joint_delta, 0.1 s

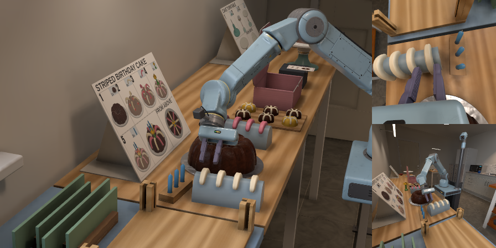R joints -27 48 12 84 45 43 66, 540 472 98, -4 72 -69, 100 6 -1, 26. Torso joints 519. Base. Camera 124 1935 753, 29 -89 -35, -95 -32 4

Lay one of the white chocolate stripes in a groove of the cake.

R499516507499514483490500 B500500500
